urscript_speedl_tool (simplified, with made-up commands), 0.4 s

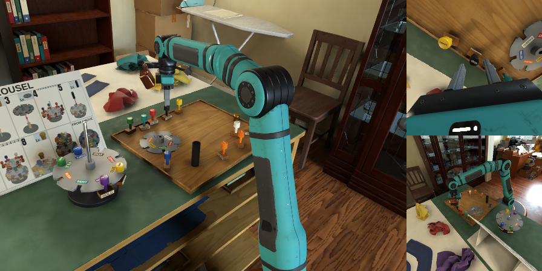R -107 607 1235, 0 100 0, 13 0 -99, 42. Camera 1523, 4 53 85, 100 -7 0

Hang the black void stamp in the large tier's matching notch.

speedl(in_tool([0.002, -0.001, 0.043, 0.00, 0.00, 0.00]), a=5)
rq_move(157)
